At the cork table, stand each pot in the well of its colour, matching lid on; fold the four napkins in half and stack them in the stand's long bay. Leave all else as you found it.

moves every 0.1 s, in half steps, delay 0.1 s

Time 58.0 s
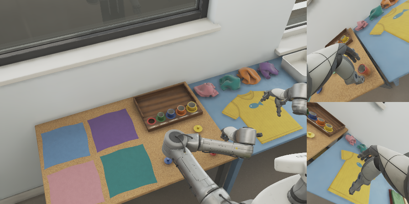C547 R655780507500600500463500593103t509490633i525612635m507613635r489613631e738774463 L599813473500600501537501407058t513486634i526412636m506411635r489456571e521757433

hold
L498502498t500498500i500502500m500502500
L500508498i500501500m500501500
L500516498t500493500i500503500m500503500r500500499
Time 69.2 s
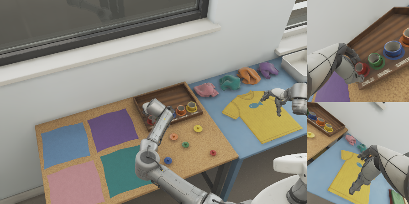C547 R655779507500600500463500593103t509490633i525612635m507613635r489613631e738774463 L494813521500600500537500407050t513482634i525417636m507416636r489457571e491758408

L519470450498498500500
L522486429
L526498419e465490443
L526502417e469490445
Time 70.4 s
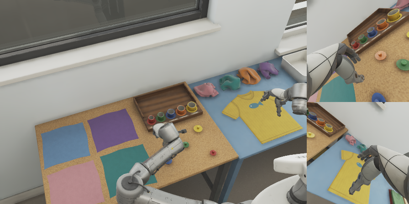C547 R654779507500600500463500593103t509490633i525612635m507613635r489613631e738774463 L509811477499600501538501407050t513482634i525417636m507416636r489457571e474752375

L526516425e491494458
L524518431
L517524450
L511532468
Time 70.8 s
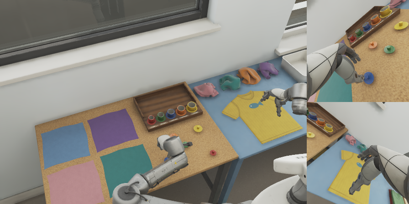C547 R654779507500600500463500593103t509490633i525612635m507613635r489613631e738775463 L515814460499600500538501407050t513482634i525417636m507416636r489457571e472752364

L508530480
L506520488
L502510494
L502502496
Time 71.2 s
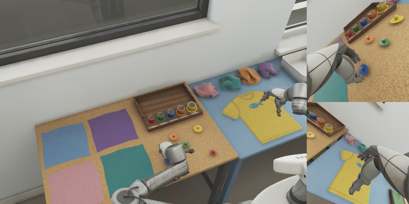C547 R654779507500600500463500593103t509490633i525612635m507613635r489613631e738775463 L516820456500600500538500407050t513482634i525417636m507416636r489457571e471755362

hold
L500498498
Lt500499501i500502500m500502500
L500500498t501495501i500506500m500506500
L500502498t501492500i500509500m500509500
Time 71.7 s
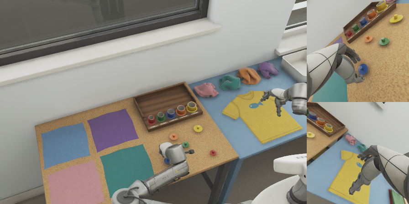C547 R654779507500600500463500593103t509490633i525612635m507613635r489613631e738775463 L517820455500600500537500407049t513482634i525417636m507416636r489457571e471755362

L500506498t502490500i500506500m500505500
L500508500t501495500i500506500m500506500
L500508500t501496500
L500508500502502500500t500498499i500503499m500502499
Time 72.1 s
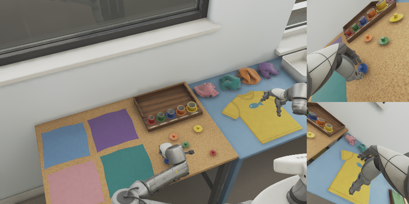C547 R654779507500600500463500593103t509490633i525612635m507613635r489613631e738774463 L516822456500600499537500407031t515473634i525426636m507425636r489457571e471756362

L502508498t501491498i500505499m500504499r500500498
L500510498t500499500i500501500m500501500r500500501
L500510500t500496499i500502499m500503499r500500499
L500508500t499503501i500498500m500499500r500500501
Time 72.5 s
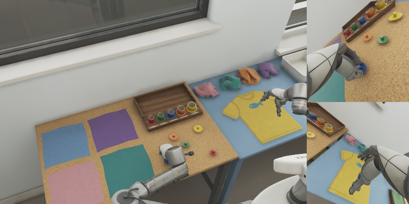C547 R654779507500600500463500593103t509490633i525612635m507613635r489613631e738774463 L516824456500600500537500407021t516467633i526431635m507429635r489457570e471757362

L502506498500500498500
Li500497501m500498501
Li500496501
hold
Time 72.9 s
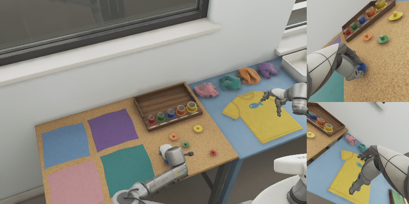C547 R655779507500600500463500593103t509490633i525612635m507613635r489613631e738774463 L516825456500600501537500407024t515470634i525430634m507429634r489457571e471758362

L500506498i501496502m500498502
hold
Li501496502
Lt500501500i501495501
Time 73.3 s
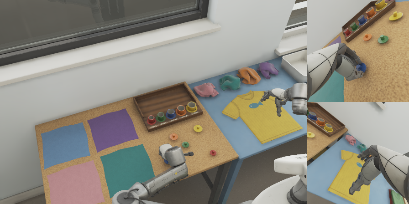C547 R655779507500600500463500593103t509490633i525612635m507613635r489613631e738775463 L516824456500600501537501407024t515470634i525430635m507429635r489457571e471758362

Lm500498501
Lt500499500i501501500m500501500
Lt501496500i500505500m500505500
Lt501495500i499508499
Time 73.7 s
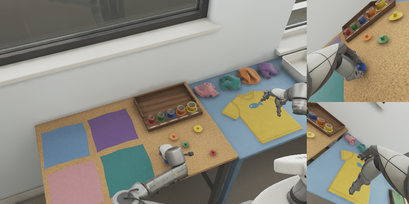C547 R655779507500600500463500593103t509490633i525612635m507613635r489613631e738775463 L516825456500600501537501407026t515470634i526427636m507429635r489457571e471758362

Lt501495500i499504500
Lt500500499i499501499m500505500
Lt500500499
Lm500505500
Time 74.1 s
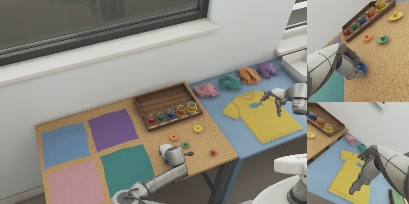C547 R655779507500600500463500593103t509490633i525612635m507613635r489613631e738775463 L516824456500600501537501407020t515468635i526431636m507433635r489457571e471758362

Lm500504501
Lt500501501i500501500
Lm500503501
Lt500499500m500499501
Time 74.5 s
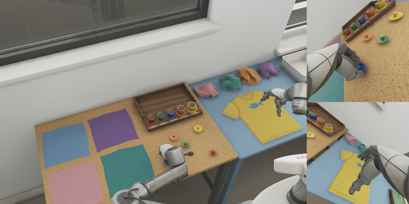C547 R655779507500600500463500593103t509490633i525612635m507613635r489613631e738775463 L516825456500600501537501407018t515469634i526430636m507440635r489457571e471758362

Lt501493498i500503499m500501499r500500499
Lt501491498i499504499m500501499r500500497
Lt501493499
Lr500500497
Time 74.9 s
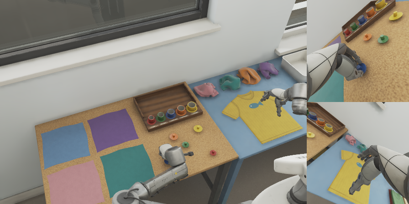C547 R655779507500600500463500593103t509490633i525612635m507613635r489613631e738775463 L516825456500600501537500407017t515468634i526430636m507440634r489457569e471758362

Lt500494498r500499498
Lt500494498r500499498
hold
L500504496
L500500496
L502498498
L502496498
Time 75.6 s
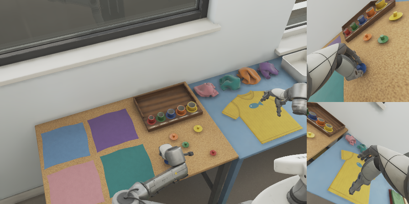C547 R655779507500600500463500593103t509490633i525612635m507613635r489613631e738775463 L516825456501600500537500407016t516468634i526430636m507440634r489456566e471758362

Lt500497499i500503499r500500499
Lt500496499i500503499
Lt500496499i500502499m500502499r500499499
Lt499499500i500501500m500502500r500499498
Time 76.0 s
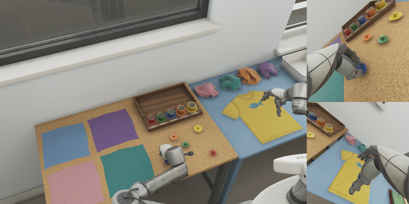C547 R654779507500600500463500593103t509490633i525612635m507613635r489613631e738774463 L517824456501600500537500407009t516463633i525435634m507441634r489456565e471758362

Lt499500500
Lt499499500
Lt499498500m500502499r500500499
Lt500497500
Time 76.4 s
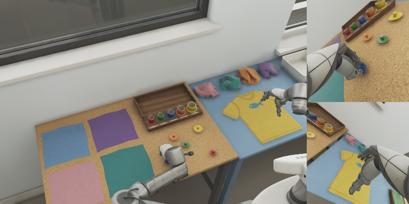C547 R654779507500600500463500593103t509490633i525612635m507613635r489613631e738774463 L517824456501600500537500407009t516464633i525435634m507442634r489455563e471758362

Lt500497499i500501500
Lt500497499m500503499
Lt500498499i500501500
Lt499498500
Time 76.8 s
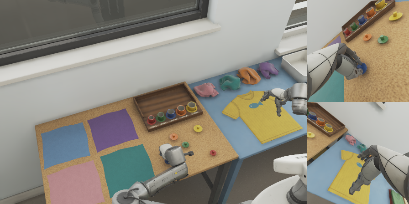C547 R654779507500600500463500593103t509490633i525612635m507613635r489613631e738774463 L517824456501600500537500407007t516463633i525436635m507442634r489455563e471758362

Lt500496499i500502500
Lt500493498i500503499m500503498r500499499
Lt500492498m500503499r500499498
Lt500491497i499504498m499504498
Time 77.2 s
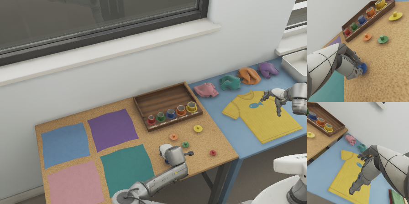C547 R654779507500600500463500593103t509490633i525612635m507613635r489613631e738774463 L517824456501600500537500407006t517462633i525437635m507443634r489454562e471758362

Lt500489496i499505498m499505498
Lt500490497i499506498
Lt500490497i499508498m500502499
L500498498t500490497m500501500
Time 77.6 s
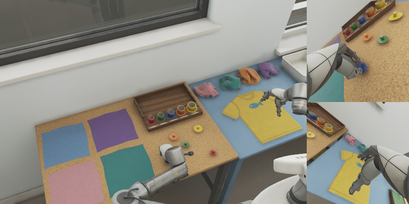C547 R654779507500600500463500593103t509490633i525612635m507613635r489613631e738774463 L517824456501600500537500407002t517459632i526436634m506447632r489454561e471758362

L500490500t500489496i498510497
L500482502t500489496m500502500
L500468506500500502500t500489496i498511496
L502456510t500488496
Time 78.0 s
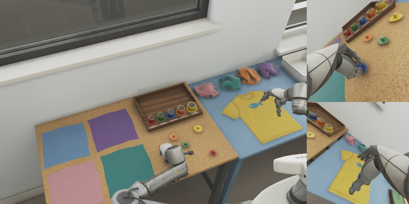C547 R654779507500600500463500593103t509490633i525612635m507613635r489613631e738774463 L517822456501600500537500407001t517459632i526436635m506448633r489454561e471757362

L503452524t500488496i498512496
L505454540t500488496m500501500
L505466558t500488496i497512496e513484556
L506476574t500487496e518494570
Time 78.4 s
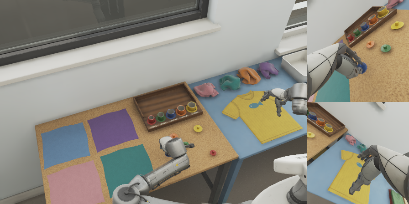C547 R654779507500600500463500593103t509490633i525612635m507613635r489613631e738774463 L517813462500600500537500407000t517459633i527436635m506448633r489454561e472753366

L508480582t500486495i497513495
L508480582t500484494i497514495m500502499
L506482580t500483493i497515494m500503498
L506482580t500482493
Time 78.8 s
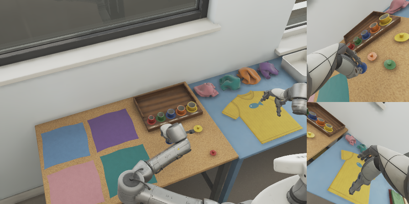C547 R654779507500600500463500593103t509490633i525612635m507613635r489613631e738774463 L519809479500600499537499407000t517459633i526436635m506449633r489454561e476752381

L506482580t500482493i497516494m500503499
L506482582t500483494i497515495m499506498e538498571
L508482582t500483494m499506497
L508482582t500482494i496516494
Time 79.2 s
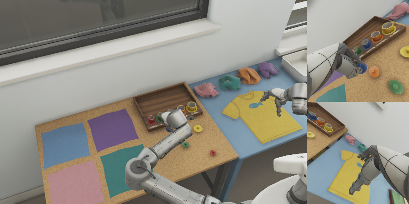C547 R655779507500600500463500593103t509490633i525612635m507613635r489613631e738774463 L520806497500600499537499407000t517458633i526436635m506450633r489454561e483752396

L506486580t501482493
L504488580t501482493m500504498
L504496576t501482493
L506504572t501482493
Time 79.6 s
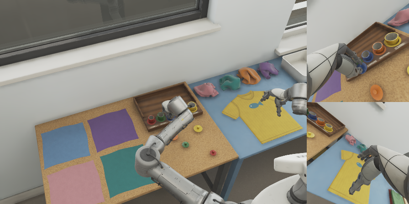C547 R655779507500600500463500593103t509490633i525612635m507613635r489613631e738774463 L522803515500600499537499407000t517459633i525436636m505452632r489454561e493752409

L503510560t501482493e549512551
L503512548t501482493e541510539
L501508532t500482493e531508527
L500504520t500482493
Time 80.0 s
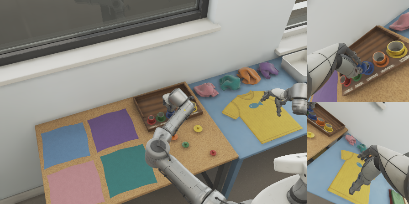C547 R655780507500600500463500593103t509490633i525612635m507613635r489613631e738774463 L523805529500600499537499407000t517459633i525436636m505452632r489454561e503754420

Lt500482493
Lt499489496i498513495m501501499r500499499
Lt499494498i499510497m501498501
Lt499493498i499511497m501499501
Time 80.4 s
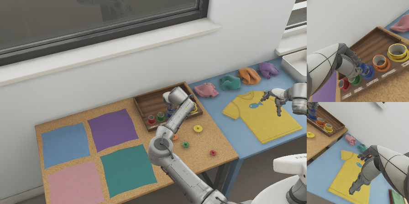C547 R655779507500600500463500593103t509490633i525612635m507613635r489613631e738775463 L523805532500600500537500407000t517459633i525436636m506452632r489453561e505754422

L500500498t499489497i498513496m500501500
Lt500487496m500502499
L498502498502500500500t500485495i497513495m499503499
L498502496504500500500t500485495i497514495
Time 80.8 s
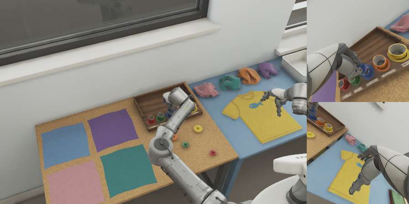C547 R655779507500600500463500593103t509490633i525612635m507613635r489613631e738775463 L523805532500600500537500407000t517460634i526437636m506452633r489453560e505754422

L498502494504500500500t500484495
L500502496504500500500t500484495m500503498
L498504496504500498500t500491497i498511496m501500500
L498504496504500498500t500492497i498510496
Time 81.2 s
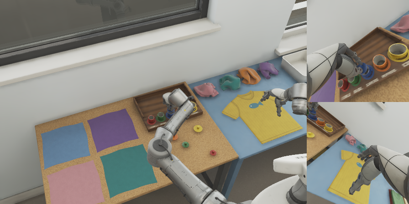C547 R655779507500600500463500593103t509490633i525612635m507613635r489613631e738775463 L523806532500600503537503407000t517459634i526437636m506452633r489453560e504755421

L498502496504500500500t500491497i497511496
L500502496504500500500t500487496i497512496m500502499
L500502496504500500500t501485495i497513495m499502498
L498502496504500498500t501485495
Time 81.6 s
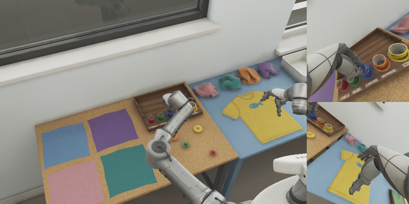C547 R655779507500600500463500593103t509490633i525612635m507613635r489613631e738775463 L523807532500600505537505407000t517460634i526437636m507452633r489453560e502757420

L498504496504498498500t501484495i497514495m499503499
L500508496t501484495m500503499
L500508496t501491497i498510496m501500500
L500508498t501491497i498511496
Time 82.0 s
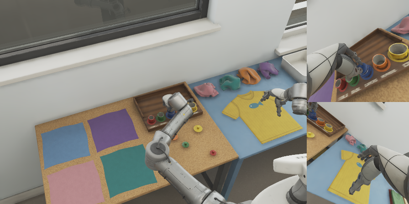C547 R655779507500600500463500593103t509490633i525612635m507613635r489613631e738775463 L523809532501600508537507408000t517460634i526437636m506453633r489453560e501758419

L500508498t501489497
L500510496t501486496i497512496m500502499
L500510496t501484495i496514495m499503499
L498498498t501482494i496516494m499505498
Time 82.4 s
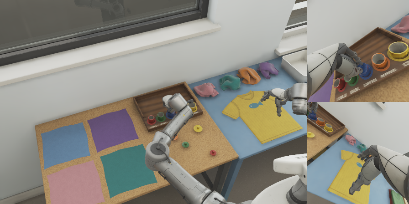C547 R655779507500600500463500593103t509490633i525612635m507613635r489613631e738775463 L523810532501600508537507408000t517460634i527438636m507452633r489453560e501759419

Lt501482493m499505497
Lt502482493
Lt502482493
Lt502482493
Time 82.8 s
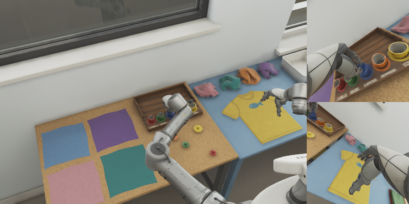C547 R655780507500600500463500593103t509490633i525612635m507613635r489613631e738775463 L523810532501600508537507408000t517459634i527438636m506453632r489453560e502759419

Lt502482493
L500500496t502486495i496514494m500501499
L500504496t502491497i497510496m500499500
L500506496i497511496
L500510498t502488497i497513496m500501500
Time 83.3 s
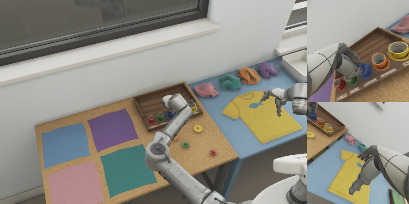C547 R655779507500600500463500593103t509490633i525612635m507613635r489613631e738775463 L523810532501600508537507408000t517460634i527438636m506452632r489453560e501760419

Lt502486496i496514495m500503499
L500512498t502483494i496515494m500504498
Lt503481493i496516493m500505497
Lt503479492i496517493m499505497
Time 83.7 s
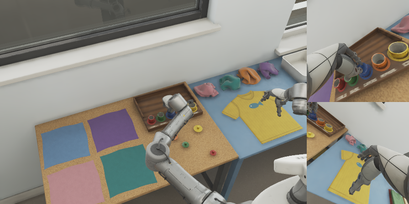C547 R655779507500600500463500593103t509490633i525612635m507613635r489613631e738775463 L523810532501600508537507408000t517459634i526438636m506452633r489453560e502760419

Lt503479492i496518493
Lt503479492m499505497
L498512496t503480492
hold
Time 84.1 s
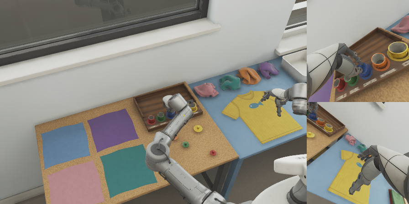C547 R655779507500600500463500593103t509490633i525612635m507613635r489613631e738775463 L523810532501600508537507408000t517459634i527437636m504454632r489453560e502760419

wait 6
L498510498t502487496i497512496m501502499
L498506498t501497499i499503499m500501500
Lt500501500i500499500m500499500
hold
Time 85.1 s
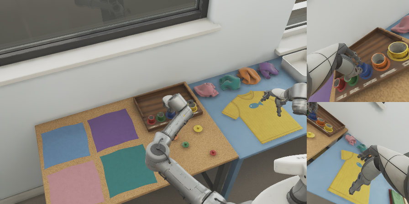C547 R655779507500600500463500593103t509490633i525612635m507613635r489613631e738775463 L523810532501600508537507408000t517459634i527437636m505454632r489453560e502760419

Lt500501500i500499500m500499500
Lt500501500i500499500m500499500
Lt499505500i499497499m499494501r500501502
Lt498510500i499494499m499485502r500502505
Lt498515501i499492499m500480503r500503507
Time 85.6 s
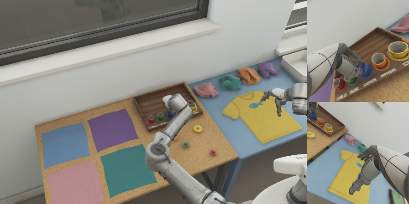C547 R655779507500600500463500593103t509490633i525612635m507613635r489613631e738775463 L523811532501600508537507408003t517461633i527433636m504449632r489454561e501760419

Lt497519501i499493500m501481502r500502507
Lt497517501i499497500m502488501r500501505
Lt498511500m502492501r500500504
Lt500497500r500500502
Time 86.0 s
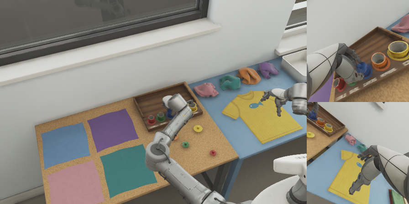C547 R655779507500600500463500593103t509490633i525612635m507613635r489613631e738775463 L523811532501600508537507408035t514479634i525426636m505430634r489456569e502760419

Lt501493501m502496502
L500500498t501493501m502496502
L500492498t501496500
L500482496
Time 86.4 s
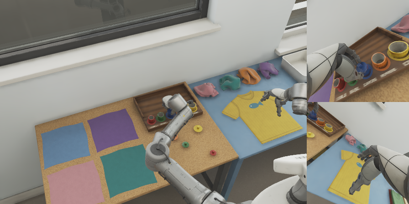C547 R655779507500600500463500593103t509490633i525612635m507613635r489613631e738775463 L523811532501600508537507408031t515474635i525426635m507426635r489456571e501760419

L500468494m499500500
L500460486m499502499
L503466464496502502500
L505480442492502502500r500500501
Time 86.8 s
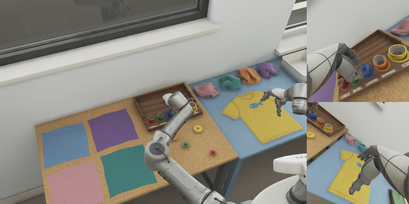C547 R655779507500600500463500593103t509490633i525612635m507613635r489613631e738775463 L523805530501600508537507407030t515472634i525426635m507425636r489456571e501757418

L506496424490500500500e467484465
L508508416490500500500e467488463
L508522416492500500500e463500455
L506536420
